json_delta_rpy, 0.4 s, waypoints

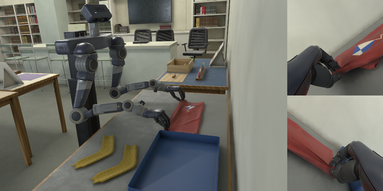R 541 -210 32, 57 0 -82, 82 0 57, 1, tips 14 39 124, 22 54 126, 4 56 126, -13 55 122, -28 55 110. L 551 211 34, 57 0 -82, -82 0 -57, 3, tips 16 -37 124, 22 -55 127, 5 -56 126, -13 -55 122, -29 -56 110. Base. Camera 813 -1307 599, -32 89 -32, 94 32 -5

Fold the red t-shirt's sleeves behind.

{"right": {"position": {"x": 0.2, "y": -0.2, "z": 0.2}, "grip": 0.34, "thumb": {"thumb_x": 1.0, "thumb_y": -15.6, "thumb_z": 0.5}, "index": {"index_x": -1.7, "index_y": 15.8, "index_z": -1.5}, "middle": {"middle_x": -0.1, "middle_y": 14.3, "middle_z": -1.0}, "ring": {"ring_x": 0.6, "ring_y": 15.0, "ring_z": 0.0}, "little": {"little_x": 0.1, "little_y": 16.6, "little_z": 0.0}}, "left": {"grip": 0.34, "thumb": {"thumb_x": -1.6, "thumb_y": 13.8, "thumb_z": -0.1}, "index": {"index_x": -0.7, "index_y": -15.0, "index_z": -1.7}, "middle": {"middle_x": -0.7, "middle_y": -14.3, "middle_z": -0.4}, "ring": {"ring_x": 0.5, "ring_y": -14.1, "ring_z": -0.9}, "little": {"little_x": 1.1, "little_y": -15.3, "little_z": -0.5}}, "base": {"forward": -0.1, "left": 0.0, "turn_left": 0.0}}
